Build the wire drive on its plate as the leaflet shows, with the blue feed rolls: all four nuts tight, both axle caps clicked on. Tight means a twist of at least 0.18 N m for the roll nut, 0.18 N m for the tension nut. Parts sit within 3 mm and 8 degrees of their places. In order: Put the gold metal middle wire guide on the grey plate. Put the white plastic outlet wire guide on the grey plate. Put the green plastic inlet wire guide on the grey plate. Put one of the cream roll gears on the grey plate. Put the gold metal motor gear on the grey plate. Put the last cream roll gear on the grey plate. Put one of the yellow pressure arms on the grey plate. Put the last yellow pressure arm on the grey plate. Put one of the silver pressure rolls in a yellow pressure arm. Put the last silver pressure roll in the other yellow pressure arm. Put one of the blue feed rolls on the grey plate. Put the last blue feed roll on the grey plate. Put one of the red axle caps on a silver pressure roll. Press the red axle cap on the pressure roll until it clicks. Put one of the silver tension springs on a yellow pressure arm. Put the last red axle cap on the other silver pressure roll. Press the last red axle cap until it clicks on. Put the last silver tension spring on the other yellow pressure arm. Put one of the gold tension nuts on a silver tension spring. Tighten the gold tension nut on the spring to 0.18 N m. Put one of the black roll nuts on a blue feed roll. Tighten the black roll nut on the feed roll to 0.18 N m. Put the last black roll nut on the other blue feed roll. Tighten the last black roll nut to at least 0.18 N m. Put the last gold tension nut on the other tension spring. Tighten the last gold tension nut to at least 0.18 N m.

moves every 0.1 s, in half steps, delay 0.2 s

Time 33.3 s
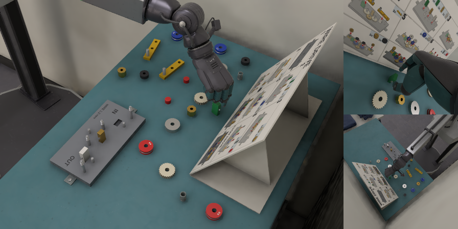C551 R530707430500600500565500424017t515522622i515573623m506537587r491531578l482532570e486655458

R498522499500498500500t500505500i500495500
R499512497t500505500i500494500
Rt500505499i501494499
R499502497t500505499i501495499
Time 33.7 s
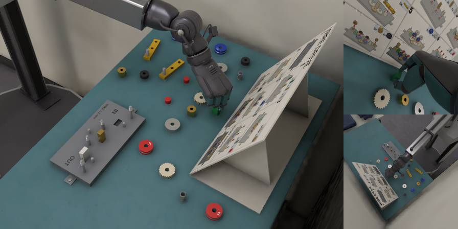C551 R530712430500600500568500426008t515528622i515567623m506537587r491531578l482532570e486659458

Rt500503499
Rt501510497i501490498m500499497r500499497l501500498
Rt502516494i502484496m501498496r500499496l502499496
Rt502518493i502482495m501498496r500499496
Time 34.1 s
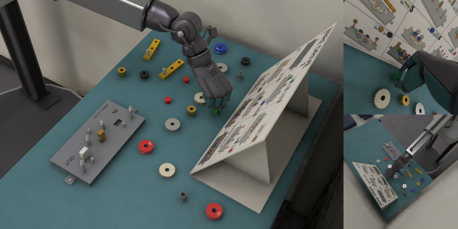C551 R530712430500600500568500426004t515531622i516564622m506536586r491531578l482532570e486659458

Rm501498496r500499496l502499496
Ri503482495m500498496r500499496l502499496
Rt502516494m500498496r500499496
Rm500499496r500499496l501499496
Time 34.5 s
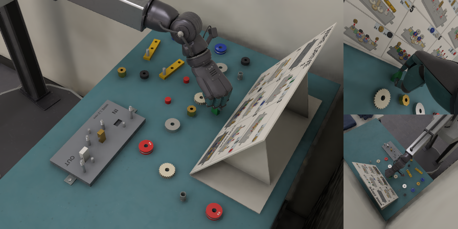C551 R530713430500600500568500426001t515532621i516564622m507534581r492530574l483531565e486660458

Rm500499496r500499496l501500496
Rm500499496r500499496
R498498499m500499496r500499496l500500498
R492488498500504500500m500499496r500499496l500500498
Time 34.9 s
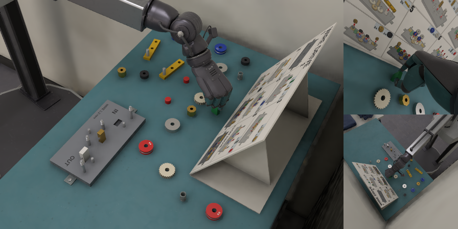C551 R530713430500600500568500426001t515532621i516564622m507532576r492529569l484530560e486660458

R482474495500510500500
R457442490500524500500m500500497r500500497l500501499
R430416486500538500500
R402416482502554501500
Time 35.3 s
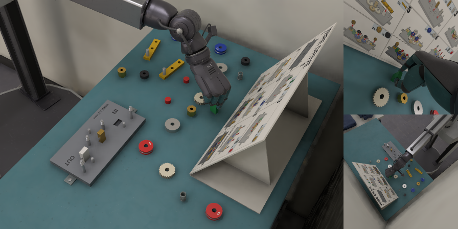C551 R526707430500600500561500421001t515532621i516564622m507532573r492528566l483530557e483654459

R385434477502564501500m500501498r500501497
R372460474500570500500
R366484473499574502500
R366496473501576503500
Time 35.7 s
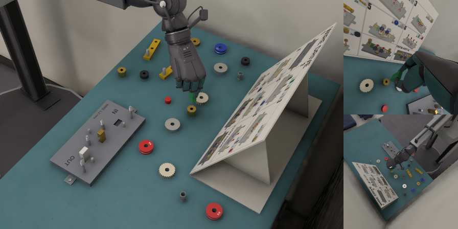C551 R503693426501600501523500403001t515532621i516564622m507533570r492529565l483531557e470642462

R371500473501574503500
R381504475501568503500
R394510477500560504500
R420530483500546504500
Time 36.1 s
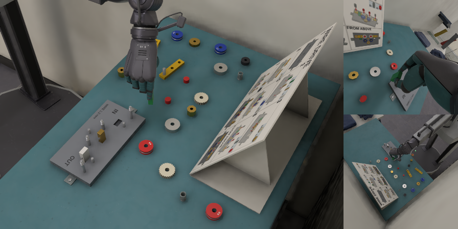C551 R477693421502600500471501404001t515532621i516564622m507533570r492529564l483531557e458642460

R445550488501532503500
R470562492501518503500
R487558495
R497540496
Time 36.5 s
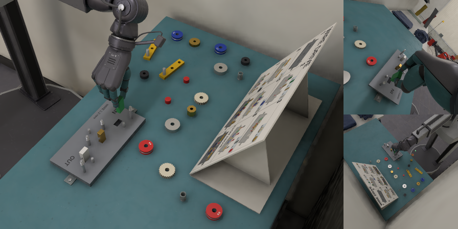C551 R464702419501600500448501414001t515532621i516564622m507533570r492529564l483531557e453649456

R499520497
hold
R498502499
hold
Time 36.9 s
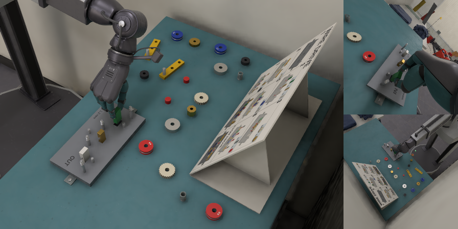C551 R463707419500600500448500415001t515532621i516564622m507533570r492529564l483531557e453654456

R501502498
hold
hold
hold
R499502497
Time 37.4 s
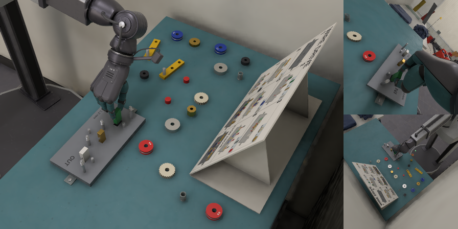C551 R464707419500600500448500415001t515532621i516564622m507533570r492529564l483531557e453654456

R499504497500502500500
R499506497
R501508498
R501510498
R499510497
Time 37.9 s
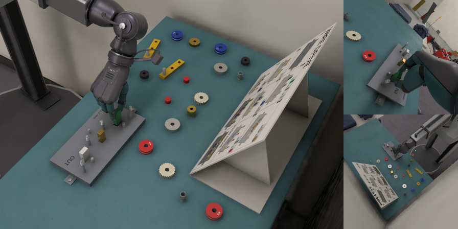C551 R464709418500600500447500415001t515532621i516564622m507533570r492529564l483531557e454655456

R499510497
R501508498
R501506498
hold
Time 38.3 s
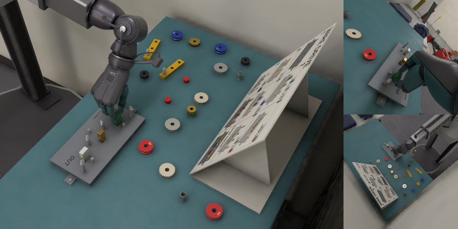C551 R464711418500600500447500415001t515532621i516564622m507533570r492529564l483531557e454657456

hold
hold
R498500499t501508498i501491498r500500499
R498498499t500499500i500499500r500500499l499500500
Ri500501500r499500500l499500500
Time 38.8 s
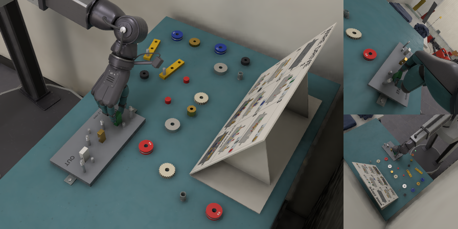C551 R464711418500600500447500415001t515532621i516564622m507533570r492529564l483531557e454657456

Rr499500500l501500500
Rt500500499i500501500r500500501l501500500
Rt500499500r501500500
R499498497t500498500i500502500
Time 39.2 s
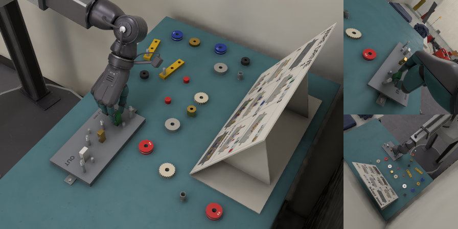C551 R463711418500600500447500415004t515530622i516566623m507533570r492529564l482531556e453657456

R499496497i500501500
R501486498m500500501r499500500l500500501
R502472497t500499500m500502505r499500503l500499505
R509454489t500495500i499505500m500501510r499501510l500501509
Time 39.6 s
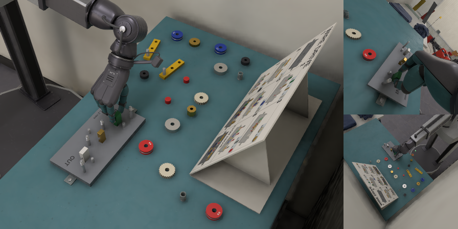C551 R463710418500600500447500415006t515529622i516567623m507533570r493529565l483531556e453656456

R518446476500498500500t500492500i499509500m499502512l500500507
R542462455500494500500t500489500i499512500m499501507l500500506
R563484432500490500500t500490500i500511500r500502504l500500505
R583498409500488500500i500506500m500501503r500502503l500502506
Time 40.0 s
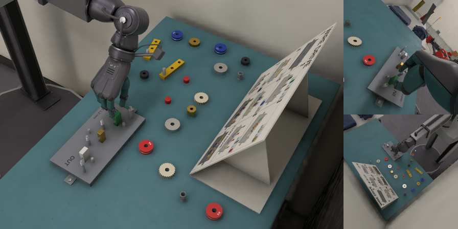C551 R468700414500600500449500414018t515522622i515575623m506535582r492530574l482531565e457648452

R592502398500486500500m500501503r500501502l500502504
R591508400498486499500r500500501l500501502
R581516408499486497500m500501503l500501502
R563540428499490497500
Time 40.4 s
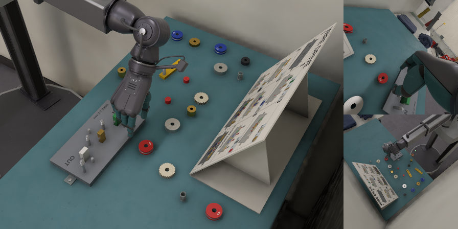C551 R484700397499600501456500410028t515515622i515581623m506536584r492531578l482532569e474649434

R545558448498492499500
R526550471
R512528486
R502514497
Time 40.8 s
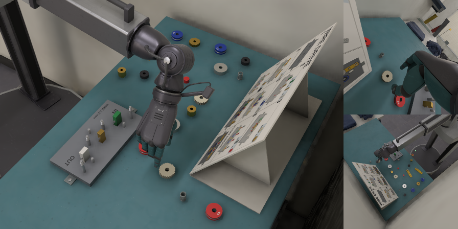C551 R496708383499600500462500407028t515515622i515581623m506536586r492531578l482533570e483657423

R499506497
hold
hold
hold
